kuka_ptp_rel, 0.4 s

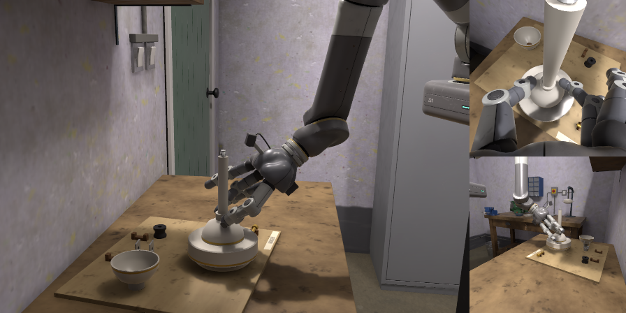R joints -26 57 -25 126 11 -58 131, 652 -1 123, 77 -2 -64, -1 -100 3, 42, tips 0 -34 176, 30 112 167, 0 32 178, -30 112 167. Torso joints 925. Camera 856 937 482, -22 -94 -24, -97 23 1

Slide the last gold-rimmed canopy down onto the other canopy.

PTP_REL {A1 1.30, A2 -3.56, A3 -0.57, A4 2.44, A5 -4.48, A6 -0.57, A7 -0.52}
GRIP(100.9)
SET_thumb({thumb_x 0.0, thumb_y -30.8, thumb_z 0.2})
SET_index({index_x 0.0, index_y 7.1, index_z -5.4})
SET_middle({middle_x 0.0, middle_y 30.3, middle_z 0.2})
SET_ring({ring_x 0.0, ring_y 6.6, ring_z -5.1})
